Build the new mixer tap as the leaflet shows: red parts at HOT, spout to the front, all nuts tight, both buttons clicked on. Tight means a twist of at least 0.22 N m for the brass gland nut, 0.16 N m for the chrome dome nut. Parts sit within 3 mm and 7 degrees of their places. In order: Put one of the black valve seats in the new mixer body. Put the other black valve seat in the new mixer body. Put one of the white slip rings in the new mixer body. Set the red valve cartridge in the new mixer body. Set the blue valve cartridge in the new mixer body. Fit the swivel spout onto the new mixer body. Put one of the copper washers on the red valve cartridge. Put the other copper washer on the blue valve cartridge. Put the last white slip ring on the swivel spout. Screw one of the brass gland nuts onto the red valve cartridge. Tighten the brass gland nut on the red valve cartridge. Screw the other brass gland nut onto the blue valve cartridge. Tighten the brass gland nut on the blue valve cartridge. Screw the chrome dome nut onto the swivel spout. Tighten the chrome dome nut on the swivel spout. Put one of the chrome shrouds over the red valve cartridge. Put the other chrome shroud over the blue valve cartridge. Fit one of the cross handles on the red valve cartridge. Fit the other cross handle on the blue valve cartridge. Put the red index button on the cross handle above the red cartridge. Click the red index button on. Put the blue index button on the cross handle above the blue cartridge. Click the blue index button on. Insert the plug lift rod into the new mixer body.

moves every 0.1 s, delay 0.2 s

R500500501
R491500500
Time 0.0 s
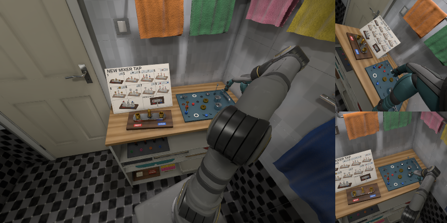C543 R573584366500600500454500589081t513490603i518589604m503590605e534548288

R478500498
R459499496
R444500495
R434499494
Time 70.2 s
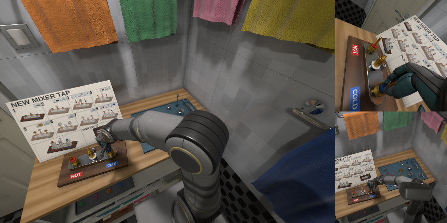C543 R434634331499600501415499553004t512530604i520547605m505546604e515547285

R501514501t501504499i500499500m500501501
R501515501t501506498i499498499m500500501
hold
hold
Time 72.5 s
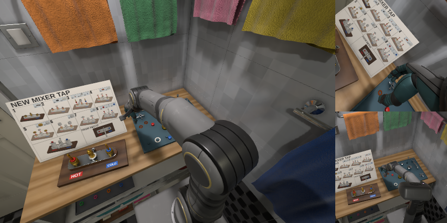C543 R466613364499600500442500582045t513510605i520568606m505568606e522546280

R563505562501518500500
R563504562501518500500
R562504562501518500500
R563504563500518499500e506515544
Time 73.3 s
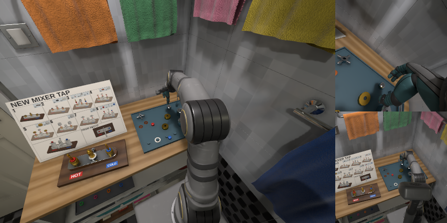C543 R505615404500600499478501598045t513510605i520568606m505568606e523553305

R555517556501517499500
R548527548501516500500
R534536535501513500500
R520540522501510500500
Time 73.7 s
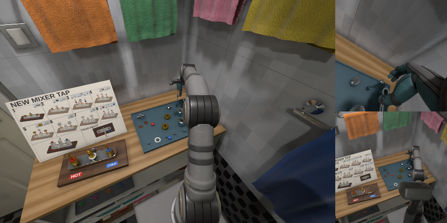C543 R524619423500600499498501600045t513510605i520568606m505568606e526564321

R510535513
R506526508
R504514505
hold
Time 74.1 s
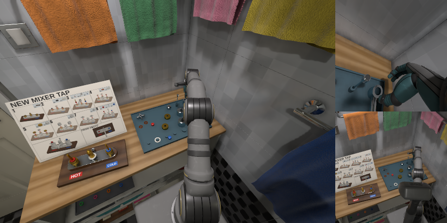C543 R531630430500600499508501600045t513510605i520568606m505568606e526571327

hold
hold
hold
hold
R499500500
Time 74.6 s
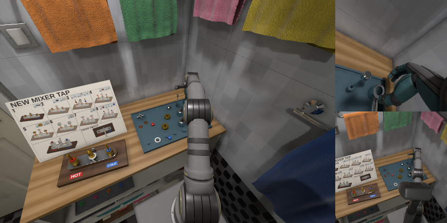C543 R532633431500600500509500600045t513510605i520568606m505568606e526573328

hold
R499499500
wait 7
R501508498504501502500
R501516497507501503500
R501523496
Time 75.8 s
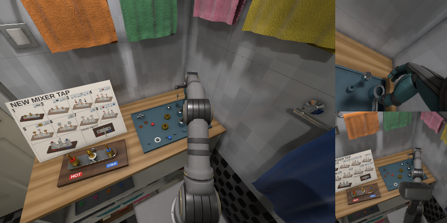C543 R532633431500600500509500600045t513510605i520568606m505568606e526572328

R500525497
R500521499
R500516500
R500509500
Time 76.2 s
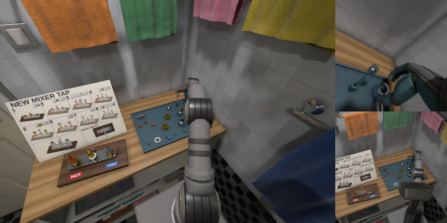C543 R532640431497600506510494599045t513510605i520568606m505568606e527571327

hold
hold
hold
hold
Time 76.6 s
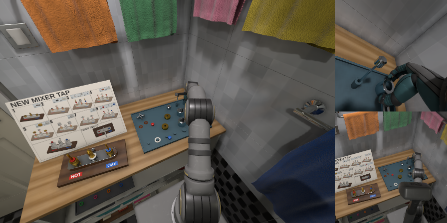C543 R532643430497600506510494599045t513510605i520568606m505568606e527572328

Rt500507500i500495500m500495500
hold
Ri500495500m500495500
Rt500505500i500494500m500495500
Rt500505500i500494500m500495500
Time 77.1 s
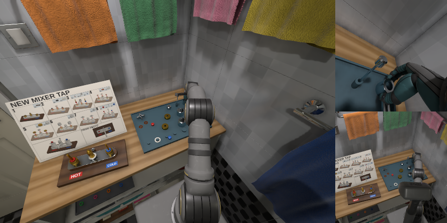C543 R532643430497600506510494599035t513516605i520563606m505563606e527572328

Rt500502500i500494500m500494500
Ri500498500m500499500
Rt501512497i499494498m500495498
Rt502524493i499489497m500490496
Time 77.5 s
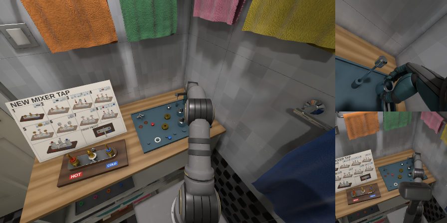C543 R532643431497600506510494599030t513517605i520559606m505559606e527572328

Rt503531488i498485495m500486494
Rt502529489
Rt502529489i498484495m499485494
hold
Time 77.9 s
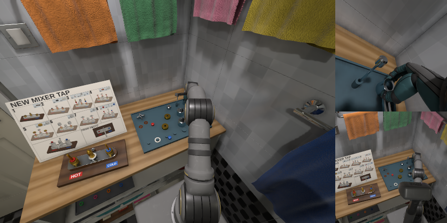C543 R532643430497600506510494599026t513520604i520558605m506559605e527572328

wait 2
R501483500
R500466498
R495447489
R488441476500501499500
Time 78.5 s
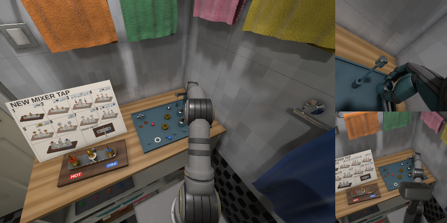C543 R532642430497600506510494599026t513520604i520558605m505559605e527571326

R478451456499501498500
R470466439
R465480427498501498500
R462487423
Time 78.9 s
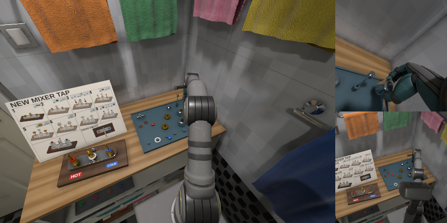C543 R528625422499600506510494599026t512520604i520558605m505559605e523559314

R459491423498501498500
R455492425497501498500
R449492429497502498500
R444492434
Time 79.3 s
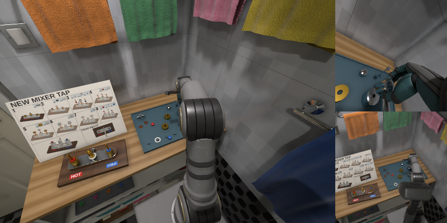C543 R516620398501600506511494599026t512520604i520558605m505559605e520548293

R438492440498502498500
R433492446498501498500
R429491450498501498500
R426491453498501498500
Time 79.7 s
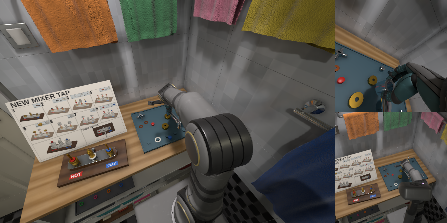C543 R499618377502600504513496599026t512520604i520558605m505559605e524546280

R425491454498501498500
R425491454498501498500
R426491454497501498500
R426491454498501498500
